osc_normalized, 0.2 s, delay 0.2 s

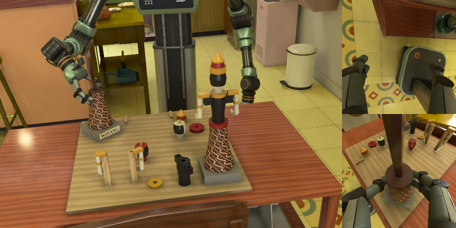R 539 -231 982, 35 67 -66, 89 -46 1, 44, tips 0 -31 145, 12 30 147, -12 32 146. L 106 339 578, 29 -13 -95, 16 -97 19, 126, tips 0 75 145, 12 -74 147, -12 -74 147. Base. Camera 1803 201 1571, -88 -11 -46, -9 99 -6

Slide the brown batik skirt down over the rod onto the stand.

[-0.004, -0.006, 0.006, 0.000, 0.000, 0.000, 0.53, 0.000, 0.000, 0.000, 0.000, 0.000, 0.000, 0.000, 0.000, 0.000, 0.000, 0.000, 0.000, 0.000, 0.000, 0.000, -1.00, 0.000, 0.000, 0.000, 0.000, 0.000, 0.000, 0.000, 0.000, 0.000, 0.000, 0.000, 0.000]
